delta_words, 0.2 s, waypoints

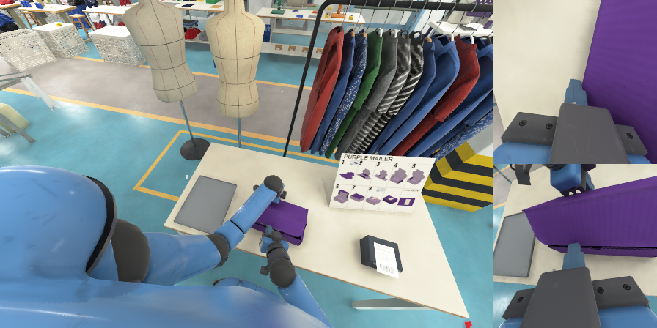R 94 755 257, -6 63 78, 97 23 -11, 0. L 160 808 439, 24 94 25, -36 33 -87, 0. Camera 882, 0 78 63, 100 0 0

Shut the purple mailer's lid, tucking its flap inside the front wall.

R right 1 down 2 away 3 tipaway 0 L left 1 down 3 near 2 tipaway 0
